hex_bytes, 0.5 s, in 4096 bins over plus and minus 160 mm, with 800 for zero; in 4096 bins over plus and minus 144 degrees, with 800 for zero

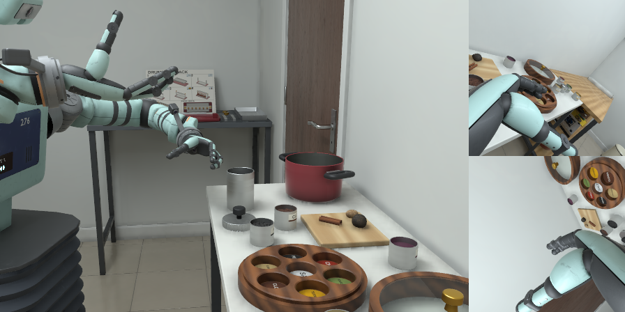R -120 1 625, 64 -69 35, 66 72 22, 81, tips 13 -10 103, 18 89 104, 3 90 105. L -92 238 952, -30 19 -94, -95 -7 29, 81, tips 13 10 103, 18 -89 104, 3 -89 105. Base. Camera 411, 0 24 97, 100 0 0

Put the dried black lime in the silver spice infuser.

B7397D6F5863ADBACE000800800800800800800800800800800800800800800800000800800800800800800800800800800800800
